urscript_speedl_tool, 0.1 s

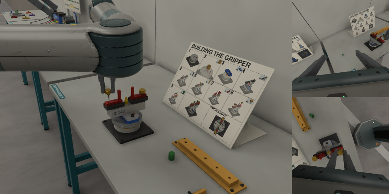R -131 372 835, 0 100 0, -100 0 -3, 23. L -418 159 1228, 74 66 14, 15 4 -99, 128. Base. Camera 1353, 0 43 90, 100 0 0

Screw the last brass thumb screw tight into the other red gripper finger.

speedl(in_tool([0.000, -0.004, 0.037, -0.04, 0.00, -0.04]), a=5) # right
rq_move(255) # right
speedl(in_tool([0.000, 0.000, 0.000, 0.00, 0.00, 0.00]), a=5) # left
rq_move(0) # left
set_base([0.000, 0.000, 0.00])
